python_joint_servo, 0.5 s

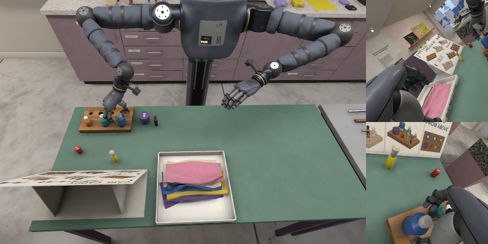R joints 51 92 -74 129 41 -75 101, 389 -449 92, -3 4 -100, 63 -78 -5, 56, tips 15 11 125, 24 82 126, 6 82 126, -10 41 66, -22 39 60. L joints 97 61 -116 135 3 -15 78, 430 53 205, 30 -46 -84, -41 73 -54, 65, tips 15 -7 124, 21 -87 126, 4 -87 125, -12 -88 121, -27 -89 109. Torso joints 743. Base. Camera 978 -198 826, -59 6 -80, 6 100 3
right.servo_j([0.892, 1.614, -1.285, 2.255, 0.715, -1.305, 1.762])
right.gripper.move(0.056)
right.move_thumb(0.015, 0.011, 0.125)
right.move_index(0.024, 0.082, 0.126)
right.move_middle(0.006, 0.082, 0.126)
right.move_ring(-0.010, 0.041, 0.066)
right.move_little(-0.022, 0.039, 0.060)
left.servo_j([1.692, 1.067, -2.031, 2.352, 0.057, -0.268, 1.359])
left.gripper.move(0.065)
left.move_thumb(0.015, -0.007, 0.124)
left.move_index(0.021, -0.087, 0.126)
left.move_middle(0.004, -0.087, 0.125)
left.move_ring(-0.012, -0.088, 0.121)
left.move_little(-0.027, -0.089, 0.109)
torso.move(0.743)
base.move(0.000, 0.000, 0.000)

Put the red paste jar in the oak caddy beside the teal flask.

right.servo_j([0.947, 1.619, -1.204, 2.197, 0.809, -1.347, 1.643])
right.gripper.move(0.050)
right.move_thumb(0.015, 0.017, 0.124)
right.move_index(0.024, 0.080, 0.125)
right.move_middle(0.006, 0.079, 0.125)
right.move_ring(-0.010, 0.041, 0.065)
left.servo_j([1.692, 1.066, -2.031, 2.351, 0.058, -0.268, 1.359])
left.move_little(-0.027, -0.090, 0.109)
